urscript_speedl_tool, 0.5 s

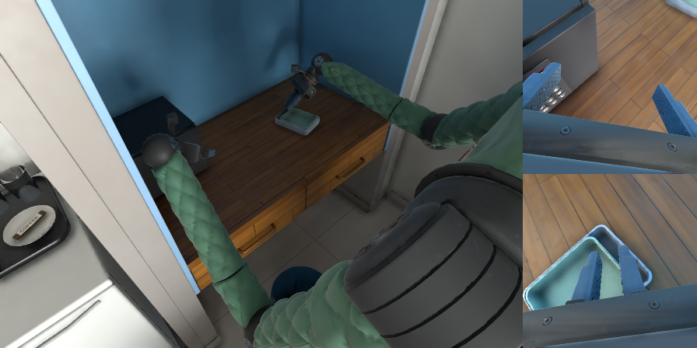R 56 784 1123, -65 72 -25, -35 0 94, 21. L -256 644 727, 12 65 75, 96 11 -25, 110. Camera 1519, -5 73 68, 100 7 0

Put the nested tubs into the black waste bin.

speedl(in_tool([-0.018, 0.005, -0.021, -0.42, -0.21, 0.49]), a=5) # right
rq_move(206) # right
speedl(in_tool([0.000, 0.000, 0.001, 0.00, 0.00, 0.00]), a=5) # left
rq_move(0) # left
